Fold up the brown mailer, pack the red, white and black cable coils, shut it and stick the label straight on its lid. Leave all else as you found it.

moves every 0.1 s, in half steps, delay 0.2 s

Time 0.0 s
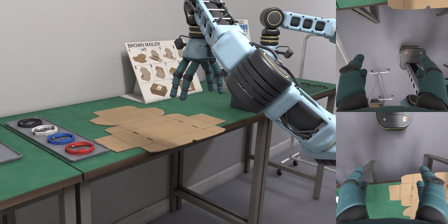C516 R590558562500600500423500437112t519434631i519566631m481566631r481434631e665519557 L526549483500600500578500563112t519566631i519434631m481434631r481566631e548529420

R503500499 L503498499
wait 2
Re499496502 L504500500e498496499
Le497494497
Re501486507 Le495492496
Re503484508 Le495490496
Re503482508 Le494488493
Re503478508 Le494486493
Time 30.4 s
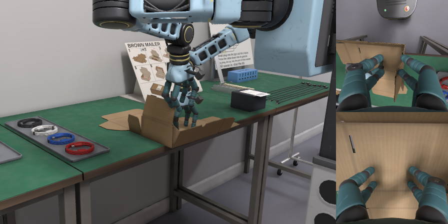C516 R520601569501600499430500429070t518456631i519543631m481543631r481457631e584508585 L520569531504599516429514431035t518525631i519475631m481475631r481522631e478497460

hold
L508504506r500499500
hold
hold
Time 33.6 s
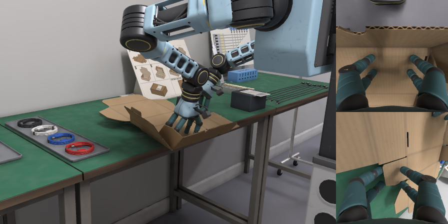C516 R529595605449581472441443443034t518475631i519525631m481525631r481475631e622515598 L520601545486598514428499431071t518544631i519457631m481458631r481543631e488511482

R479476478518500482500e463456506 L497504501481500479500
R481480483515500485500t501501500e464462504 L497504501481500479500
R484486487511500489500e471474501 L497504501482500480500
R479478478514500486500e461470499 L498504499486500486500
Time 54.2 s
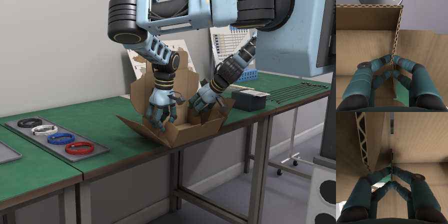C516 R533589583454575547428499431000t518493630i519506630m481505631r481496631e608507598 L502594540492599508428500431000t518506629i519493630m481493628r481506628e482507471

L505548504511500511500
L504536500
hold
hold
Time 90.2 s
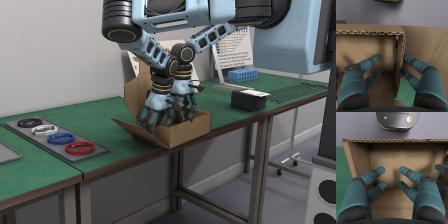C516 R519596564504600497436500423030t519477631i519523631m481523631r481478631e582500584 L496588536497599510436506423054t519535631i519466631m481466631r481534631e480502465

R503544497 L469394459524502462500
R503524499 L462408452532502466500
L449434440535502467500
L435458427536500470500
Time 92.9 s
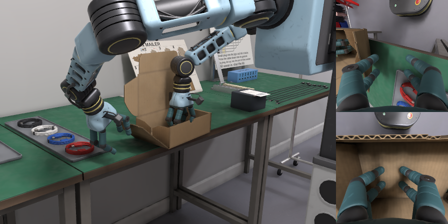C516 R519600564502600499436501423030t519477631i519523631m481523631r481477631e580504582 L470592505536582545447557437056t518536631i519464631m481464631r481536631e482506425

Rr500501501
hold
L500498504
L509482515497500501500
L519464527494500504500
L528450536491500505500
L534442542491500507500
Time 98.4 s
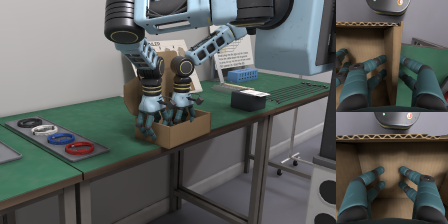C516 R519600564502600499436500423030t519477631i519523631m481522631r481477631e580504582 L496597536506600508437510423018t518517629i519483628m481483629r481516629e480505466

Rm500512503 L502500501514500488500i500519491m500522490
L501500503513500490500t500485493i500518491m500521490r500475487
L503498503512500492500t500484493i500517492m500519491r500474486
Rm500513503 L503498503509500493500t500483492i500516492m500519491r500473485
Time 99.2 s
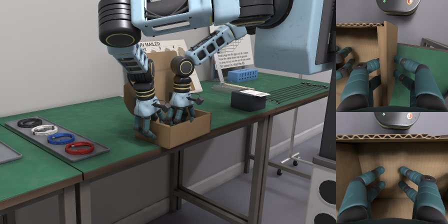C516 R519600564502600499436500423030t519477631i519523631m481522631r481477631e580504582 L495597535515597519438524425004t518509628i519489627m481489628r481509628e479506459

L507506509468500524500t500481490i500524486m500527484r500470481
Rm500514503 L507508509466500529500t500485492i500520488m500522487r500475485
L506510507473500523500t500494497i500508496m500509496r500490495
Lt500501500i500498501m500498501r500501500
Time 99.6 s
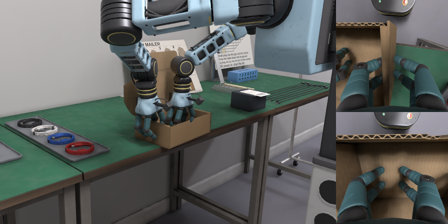C516 R519600564501600499436500423030t519477631i519523631m481522631r481477631e580504582 L495597535507599508437510423004t518509628i519490627m481490628r481509628e481505467

Ri500500499 Lt500501500i500497501m500497501r500501500
L501506503
L499492502501500498500t500501499i500497500m500497500r500501499
L498474499504500495500t500504500i500495501m500495500r500504500
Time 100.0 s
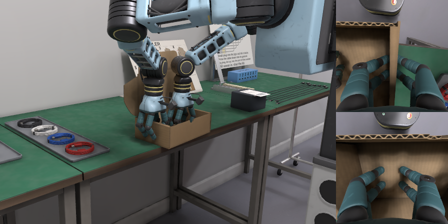C516 R519600564501600499436500423030t519477631i519523631m481523631r481478631e580504582 L495598535498600499436498423008t518512628i519488627m481488629r481512629e482505472

Rr500498502 L499456497506500496500t500516502i500486503m500486502r500516501e488472478
L497446497t500518502i500486503m500486502r500518501e488468478
Ri500500501 L496456498t500513502i500488503m500488502r500514502e492472488
L496474498t500505501i500493501m500493501r500507501
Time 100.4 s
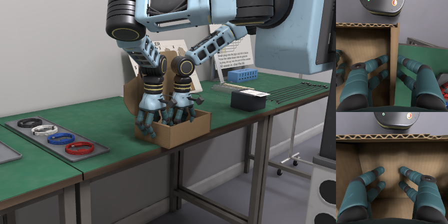C516 R519600564501600499436500423030t519477631i519523631m481523631r481478631e580504582 L495594535500600501436500423025t518522630i519481629m481480629r481520630e481502469

Rr500497502 Li500496501r500502501
hold
Li500498500
Rr500496502 Lm500499500
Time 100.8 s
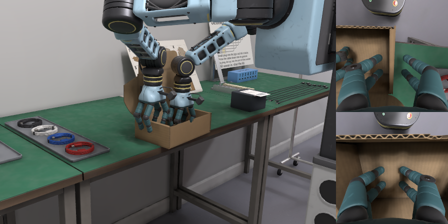C516 R519600564501600499436500423030t519477631i519523631m481523631r481478631e580504582 L495589535500600501436501423043t518530631i519471631m481471631r481530631e480500468

hold
hold
L498502499
hold
Rm500512503r500495502
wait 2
L492476494498506499500
Rr500495502 L486454488496510498500
L475442477498514499500
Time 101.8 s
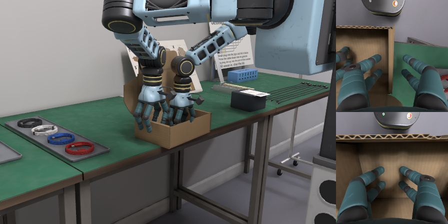C516 R519600564501600499436500423030t519477631i519523631m481523631r481477631e580504582 L494589534500600501436501423044t518530631i519470631m481470631r481530631e480499467

L471450471498512499500
L475474477498510499500
Rm500513503 L486498488
Rr500495502 L495518496
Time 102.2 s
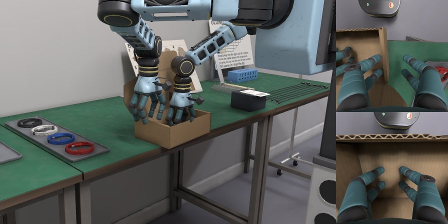C516 R519600564501600499436500423030t519477631i519523631m481523631r481477631e580504582 L490580530500600500431500428044t518530631i519470631m481470631r481530631e478495461

L496528498
L496530498
L497530497
L497526497
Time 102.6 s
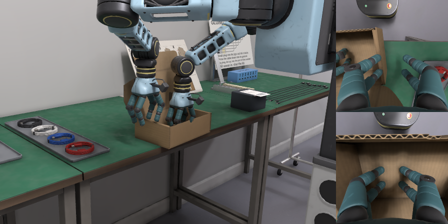C516 R519600564501600499436499423030t519477631i519523631m481523631r481477631e580504582 L490583530501600500430501429044t518530631i519470630m481470631r481530631e478497461

Rr500494502
Li500500502
hold
Li500500503m500499501
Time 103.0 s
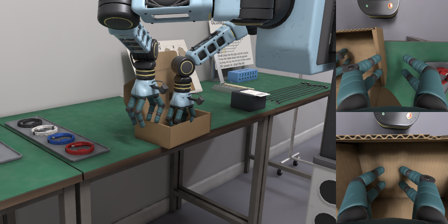C516 R519600564501600498436499423030t519477631i519523631m481523631r481478631e580504582 L490584530502600501430502429044t518530631i519470629m481470631r481530631e478497461

hold
R506496500499500497500 L497502497496494505500t500495500i500509502m500504500r500495500
R509452504500498500500 L499468497496488505500m500505500e498476495
R518408508502506501500t500502500i500495499m500498500r500502500 L502436496500492506500t500495500r500495500e495462485
R532372518504522502500t500507498i500488497m500482495r500514496 L504412491510510508500t500495500i500505500m500499500r500495500
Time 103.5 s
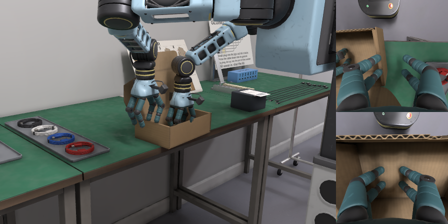C516 R520599564501600498436499423030t519477631i519523631m481530633r481474632e581503583 L489583529502600500432502427038t518527631i519473631m481472631r481527631e478497460

R552364530503526503500t500512496i500480493m500471490r500524491 L509412484515530511500t500498500m500501500r500498500
R566372549504512506500t500500501i500502500m500496498r500501499e584412552 L508428482519544512500t500494499i500510497m500510498r500491498
R567394563504486510500t500496502m500505501 L502446486519552512500t500498500i500501500m500505500r500497500
R561418567506460516500 L498460488520554510500i500502500m500502500r500498500e500484444
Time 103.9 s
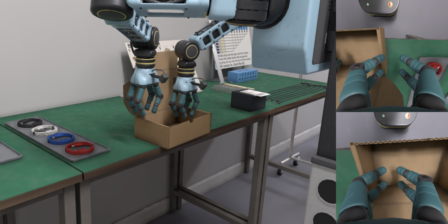C516 R526579568498600501429499430008t519485629i519510628m481511628r481490627e591488591 L490570528497600507424503435027t518523631i519479631m481475631r481523631e477490453

R553440561507440520500 L496468490520556510500i500496501m500500501
R545452553509430521500i500502501r500498501 L498470488518558510500
R540460545509426521500 L498468488516558509500
R534464538509424519500 L499466491512558507500
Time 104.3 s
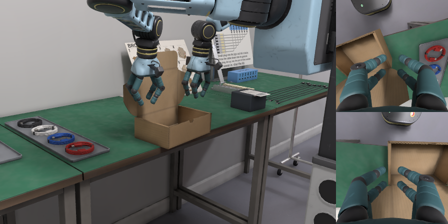C516 R533568578489599502446496416025t519479631i519521631m481520631r481480631e608481598 L489565527496598518410504458025t518521631i519480631m481478631r481520631e477488443

R526466532508422518500e575496512 L495462496508560506500
R519464527507422514500 L492456503505560504500
R507458525504422510500 L484450513504562502500
R496448520504422506500 L476446522502562501500e499482517
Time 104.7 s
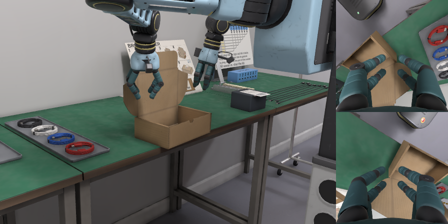C516 R538562584477597500486496401026t519479631i519521631m481521631r481479631e621480600 L489559526499597525401502490026t518521631i519479631m481479631r481520631e478488438

R479440524503420503500 L468448530500562500500
R464436528501420503500 L463454537500562500500
R450442536500420500500 L458464543500560500500
R440456540498420499500 L454478548503560499500
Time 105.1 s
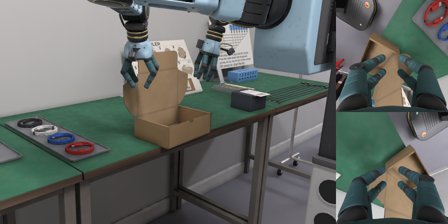C516 R536553588476597490534499406026t519479631i519521631m481521631r481479631e623480601 L484550530509597524404502528026t518521631i519479631m481479631r481520631e478485441

R436472540497424501500 L454490548503556499500
R436490539499432502500e412520483 L460500544502548501500
R446510530499450502500t500501500i500499500m500499500r500501500e423522481 L473514534502536501500t500498500i500503500m500504499r500497500
R466532514501470503500e445522486 L487532521t500494499i500509498m500510497r500492498
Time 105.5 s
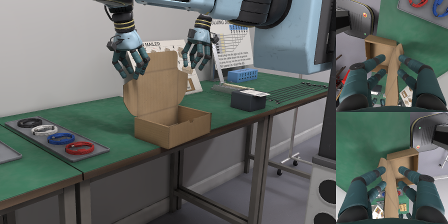C516 R527547594483597481566497425026t519479631i519521631m481521631r481479631e611482599 L477547537516596521416503554026t518521631i519479631m481479631r481520631e477486451

R482552501t500505500i500495500m500496500r500505500 L499552513t500495500i500505500m500505500r500496500
R492568492t500505500i500495500m500496500r500505500 L508568508t500496500i500504500m500504500r500496500e501520524
R497564492t500505500i500495500m500496500r500505500 L508564506t500496501i500503501m500502501r500498501e500522520
R500544494t500506500i500495500m500496500r500505500 L507544503t500496501i500504501m500503501r500497501
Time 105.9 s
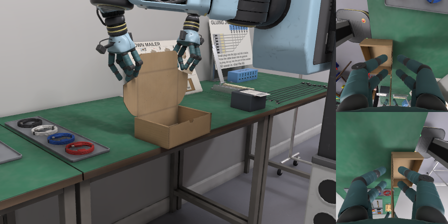C516 R521554596486596478579497438018t519483631i519518631m481518631r481482631e604486597 L475554541519596519423503564016t518516631i519485630m481485630r481515630e478489456

R502522496t500505500i500495500m500496500r500505500 Lt500495500i500504500m500504500r500496500
Rt500506500i500495500m500496500r500505500 Lt500494500i500505500m500504500r500496500
Rt500506500i500495500m500496500r500505500 Lt500494500i500505500m500505500r500495500
Rt500506500i500495500m500496500r500505500 Lt500495500i500505500m500504500r500496500
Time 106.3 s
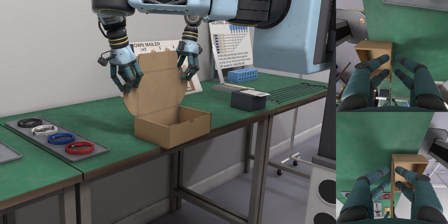C516 R521560596485596478579498438008t519489631i519513631m481514631r481487631e603488597 L475560542519596519423502564008t518512631i519488631m481488631r481512631e478491457

Rt500505500i500495500m500496500r500505500 Lt500495500i500505500m500505500r500496500
Rt500501500i500499500m500496501r500505500 Lt500499499i500500499m500499500r500495500
Rm500496500r500504500 Lt500497499i500504499m500503499r500498500
Rt500503498i500496498m500499499r500502499 Lt500488494i500517492m500516492r500487493
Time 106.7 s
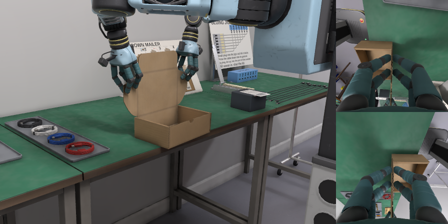C516 R521560596485596478579498438000t519494632i519510632m481510631r481492631e603488597 L475560542519596519423502564000t518507632i519491632m481491632r481508631e478491457

Rt500512495i500483492m500487493r500513493 Lt500481489i500529483m500528483r500476484
Rt500519490i500472484m500475485r500525484 Lt500477485i500534476m500533477r500470478
Rt500523486i500465477m500468479r500532478 Lt500478486i500533477m500532478r500471480
Rm500469479
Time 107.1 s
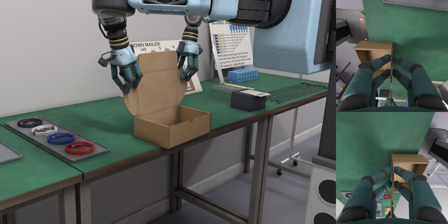C516 R521560596485596478579498438000t519495631i519509631m481509631r481494631e603488597 L475560542519596519423502564000t518506631i519493631m481492631r481506630e478491457

hold
Rr500530479
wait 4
R504498500 L503496497
R506498500 L504496495
hold
hold
hold
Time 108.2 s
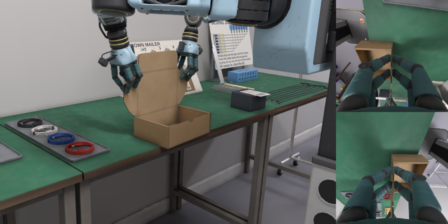C516 R521560596485596478579498438000t518496631i519508631m481508630r481495630e603488597 L476560541519596519423502564000t518505630i519493631m481493630r481505630e477491456

R510500496500524500500 L509500493499478502500
R515502489501546498500 L515502489499454502500
R520500482501564498500 L521502487499436502500
R519500480503572499500e527476507 L525500487500430500500e501484483
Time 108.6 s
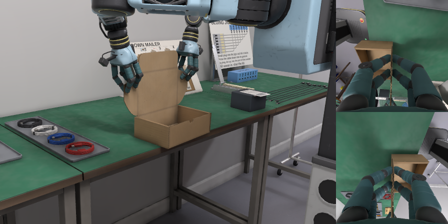C516 R521560595483596480572498431000t518496631i519508631m481508630r481495630e605488598 L476560541516597520417502556000t518505630i519493631m481493630r481505630e477490455

R517500479500574500500e524472504 L525498491498428499500
R514500478500576500500 L526498494498426499500
R513500475500576500500 L528498496498426499500
R509500473501576498500 L529498499498426499500
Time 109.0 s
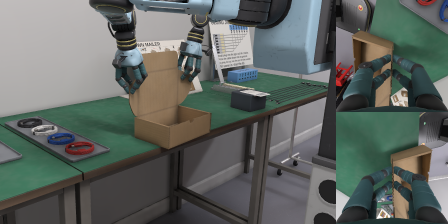C516 R524560592477597489540499408000t518496631i519508631m481508630r481495630e610483599 L480560539507597524402502520000t518506631i519493631m481493630r481505630e477488451

R507500473501576498500e489470491 L528500501498426499500
R503500473501574498500e481468488 L529500503498426499500
R501500472500574500500 L527500507497426501500
R498500473500576500500 L527498509497426501500t500479488i500532477
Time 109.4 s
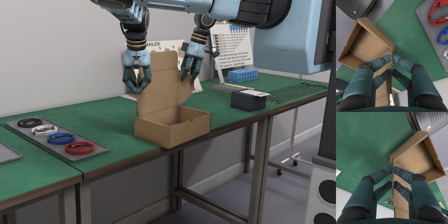C516 R525560589475597500499499400000t518496631i519508631m481508630r481495630e609478598 L484560539496597524402502479000t518506631i519493631m481493630r481505630e477486452

R496500474500576500500 L525498513499426502500
R493500475501576498500 L524498514500426500500e509490551
R488500476501574498500 L524500516500428500500
R486500477501574498500e449484472 L521500517498428499500
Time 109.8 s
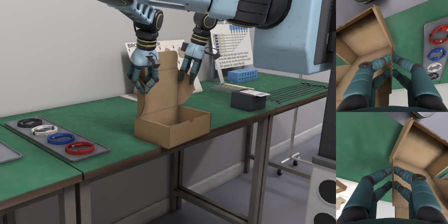C516 R524560585477597509463500407000t518496631i519508631m481508630r481495630e604475595 L487560541487597521416501446000t518506631i519493631m481493630r481505630e478484458

R485500479500574500500 L520500519498428499500
R486500481500572500500 L519498521498430499500
R502500484500556500500 L521498517
R518500488500538500500 L524498514500478500500
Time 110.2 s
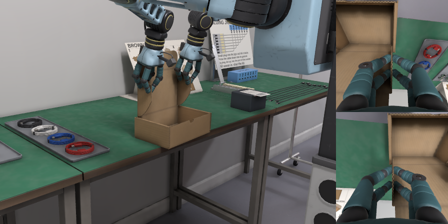C516 R522560582483597517429500430000t518496631i519508631m481508630r481495630e597473591 L489560543480597514444500417000t518506631i519493631m481493630r481506630e480483466

R534500490500522500500 L528500510500498500500
R541500491500516500500 L529500508500508500500
R531500493 L524498506
hold
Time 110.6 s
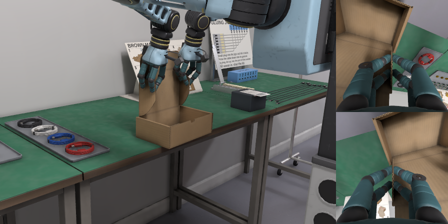C516 R524560581487597521415500447000t518496631i519508631m481508630r481495630e597471591 L492560545478597511456500410000t518506631i519493631m481493630r481506630e481484470

hold
R503500497
hold
hold
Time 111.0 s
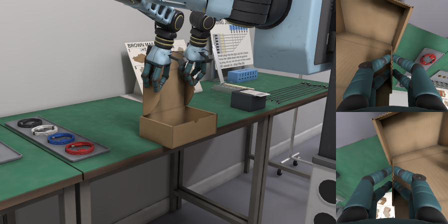C516 R527560580488597522414500450000t518496631i519508631m481508630r481495630e598471591 L494560546478597511454500411000t518506631i519493631m481493630r481506630e481483471

B502500499
B508500499
B517500500
B526500500
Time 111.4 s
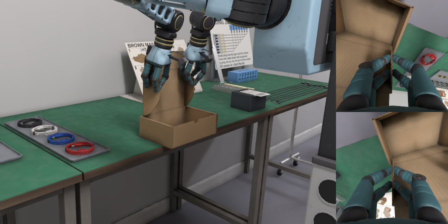C516 R527560581488597522413500450000t518496631i519508631m481508630r481495630e597471592 L494559546478597512453500411000t518506631i519493631m481493630r481506630e480484472

B534500499
B541500499
B546500499
Rt500521488 B550500499
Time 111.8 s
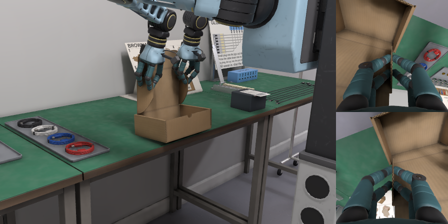C516 R519560589488597521413501450000t519496631i519508631m481508630r481495630e587471602 L485560555478597511453500412000t518506631i519493631m481493630r481506630e470484482

B551500499
B551500499
L503498499500502500500 B550500499
Li500533476m500530479r500471479 B547500499
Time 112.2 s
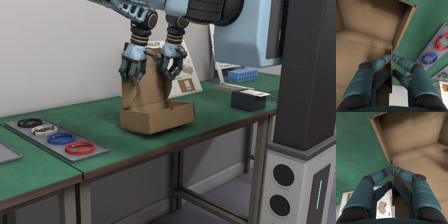C516 R503560604489597521413501450000t519496631i519508631m481508630r481495630e572471617 L470560571479597511453500412000t518506631i519493631m481493630r481506630e455484498

B542500499
B536500499
B529500499
B521501500
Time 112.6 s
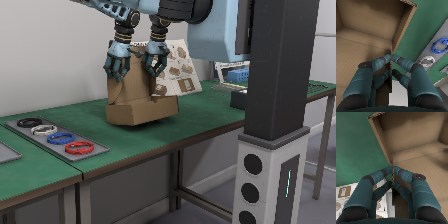C516 R489560618489597521413501451000t519496631i519508631m481508630r481495630e559471630 L456560585479597511452500412000t518506631i519493631m481493630r481506630e441484511

B511501500
hold
hold
hold
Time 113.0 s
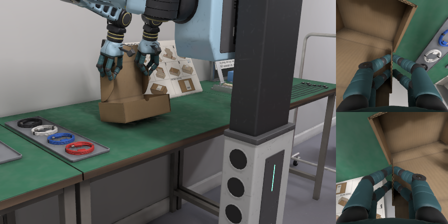C516 R484560624489597521413501451000t519496631i519508631m481508630r481495631e555471634 L451560590479597511452500412000t518506631i519493631m481493630r481506630e437483515

hold
hold
R507500503498480499500t500512494i500480489m500482490r500518490 L498500495501522498500t500488494i500520489m500518490r500482490
R517500505498458499500t500501499i500498499m500498499r500502499 L496496488501544498500t500499499i500502499m500502499r500498499
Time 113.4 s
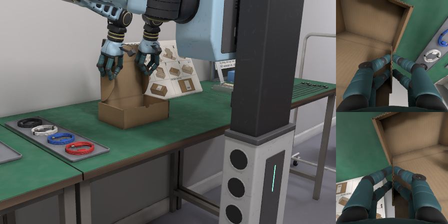C516 R484560623488597521413501451000t519496631i519508631m481508630r481495630e555471634 L451560589478597511452500412000t518506631i519493631m481493630r481506630e437484515

R522500509498440499500t500498500i500502500m500502500r500498500 L492496482501562498500t500502500i500498500m500498500r500502500
R522500514497430501500t500496500i500504500m500504500r500496500 L488496482501570498500t500504500i500496500m500496500r500503500
R519500517497426501500t500490500i500509500m500509500r500491500e549514523 L484498482501574498500t500509500i500491500m500491500r500509500
R518500520497426501500t500482499i500515499m500518500r500483499e548514520 L481500483501574498500t500515499i500486499m500485500r500516500
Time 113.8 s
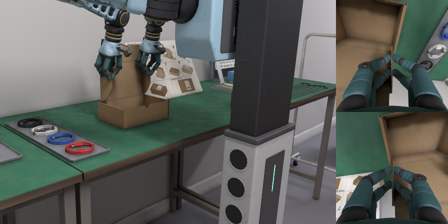C516 R486560624485597518426500433001t519493631i519510632m481510630r481493631e561472637 L450560588483597516433501425001t518508631i519491631m481491631r481508631e435484508

R514500519497430501500t500482499i500510500m500512501r500487500e543510516 L480500485500568500500t500515499i500489500m500489500
R518500514499440502500t500495499i500503499m500503500r500495500 L486498481502560501500t500506500i500495500m500495500r500505500
R551498497499458502500t500499500i500502500m500501500r500497500e562516517 L504496454502542501500t500502500i500496500m500497500r500503500e494498448
R585496477500480500500e583520519 L525498419500520500500t500506500i500491500m500491500r500507500e496496427
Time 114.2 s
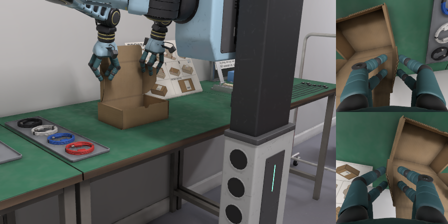C516 R489560627478597508462499408030t519475630i519522631m481523631r481479631e568474640 L447560585492597522408501461029t518524630i519479631m481479631r481523631e433485501

R596502457500508500500 L536502394498496499500t500518500i500479500m500479500r500520500e497498412
R582508448502532501500 L536508383496476498500t500529500i500469500m500469500r500530500e501504409
R555520451503554499500 L524514395494458498500m500474500r500526500
R532528459501566498500 L510524413493442495500
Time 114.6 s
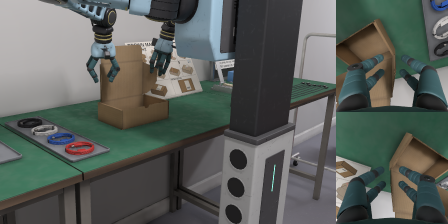C516 R502560623477597507464499407030t519477631i519523631m481523631r481478631e580476642 L451560571493597523406501465061t518540631i519463632m481463631r481537631e433485488

R516538468501574498500 L501530429492432494500
R505544472501572498500 L499534435490430494500
R488562476501554498500 L498538426490434494500
R473576482499530497500 L496544412490442494500
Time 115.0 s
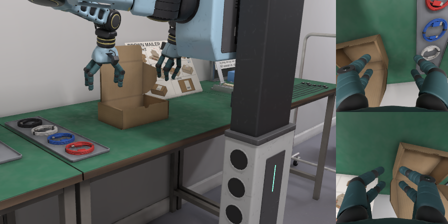C516 R505565618482597515436500423030t519477631i519523631m481523631r481477631e574477642 L452563560489598518420502440090t518553631i519447631m481447631r481553631e433488480

R462574493495502496500e433538489 L492550395489460491500
R459564500493484495500i500499500 L486552384489480491500
R471556503496480498500t500504499i500493498m500494498r500506498 L483552378489496489500
R484558502t500504500i500495500m500496500r500504500e481540499 L480552377491506490500
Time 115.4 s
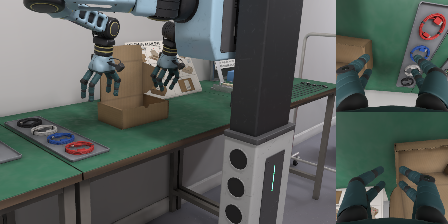C516 R501576615487598516425501434030t519477631i519523631m481523631r481477631e563483641 L450570545490599509441501419091t518553631i519446631m481446631r481554631e436492468

R495572502i500496500e487562501 L478552376491514490500
R502582501501498503500t500503501i500497501m500497501r500502501e496578500 L476550380490520492500
R504566502t500504501i500496501m500497501r500503501e498564499 L477544395490522492500
Rt500504500i500496500m500496500r500504500 L481536414492522494500
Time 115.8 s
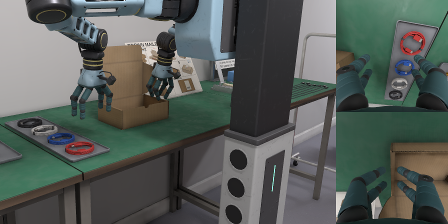C516 R498586616486598514429500429021t519481631i519518631m481520631r481481630e560492640 L447579525496600505439501421091t518553631i519446631m481446631r481554631e446495450

R502514501t500505500i500495500m500495500r500504500 L488522445493516495500
Rt500505500i500497500m500495500r500505500 L494512472
Rt500505500i500499500m500495500
Rt500505500i500501500m500495500r500504500 L502500496
